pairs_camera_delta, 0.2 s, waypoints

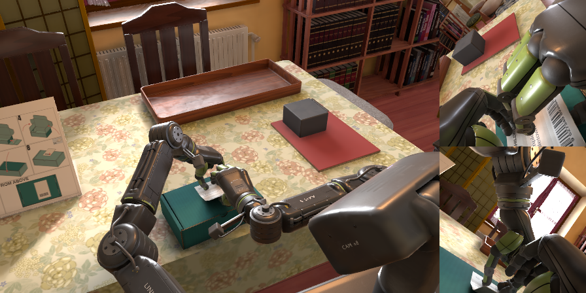R -3 108 1012, -27 21 94, -32 -94 12, 31, tips 15 21 124, 21 68 125, 4 67 125, -13 68 122, -28 70 109. L -24 100 1075, 5 81 58, -79 39 -48, 21, tips 15 -31 123, 23 -67 125, 6 -66 124, -10 -41 63, -21 -39 57. Base. Camera 1544, -5 -81 -58

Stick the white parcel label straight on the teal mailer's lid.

R: position x=+0 y=+0 z=+1 grip=-3 thumb thumb_x=+0 thumb_y=+3 thumb_z=+0 index index_x=+0 index_y=+0 index_z=+0 middle middle_x=+0 middle_y=+0 middle_z=+0 ring ring_x=+0 ring_y=+0 ring_z=+0 little little_x=+0 little_y=+0 little_z=+0 | L: position x=-2 y=+6 z=+3 rotation rx=-0.5 ry=-0.1 rz=+0.2 grip=+7 thumb thumb_x=+0 thumb_y=+5 thumb_z=+1 index index_x=+0 index_y=-1 index_z=+0 middle middle_x=+0 middle_y=-2 middle_z=+1 ring ring_x=+0 ring_y=+0 ring_z=+1 little little_x=+0 little_y=+0 little_z=+0
